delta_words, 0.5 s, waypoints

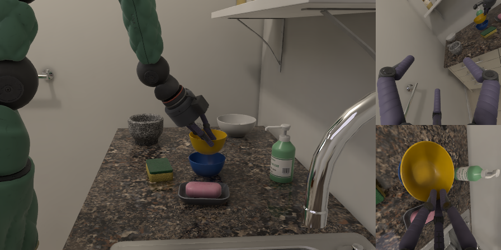R 58 291 847, 57 79 24, 69 -61 38, 9. L -631 80 1068, 94 14 33, 30 20 -93, 102. Camera 410, 0 28 96, 100 0 0

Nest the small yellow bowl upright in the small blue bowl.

R left 1 down 34 close 9 L right 0 tipaway 0
